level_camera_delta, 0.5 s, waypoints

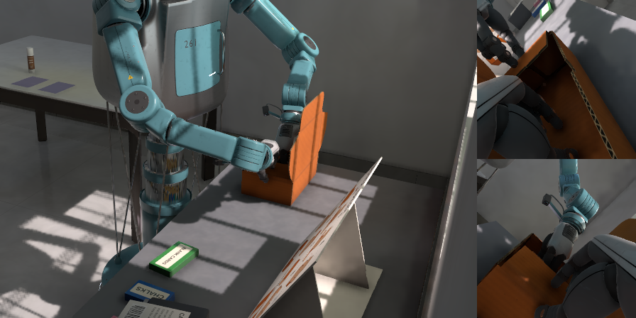R 112 683 1392, 19 89 42, 36 -46 81, 16, tips 15 26 125, 14 70 125, 6 43 75. L 159 745 1517, 7 100 -4, 25 2 97, 18, tips 15 -24 124, 15 -69 125, 6 -44 74. Base. Camera 763, 2 42 91, 100 -5 0

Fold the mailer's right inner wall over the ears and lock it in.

R501534501487500506499t500500500i501497500m500500500 L500509501498501501498t500499500i500500501m500500499 B500500500
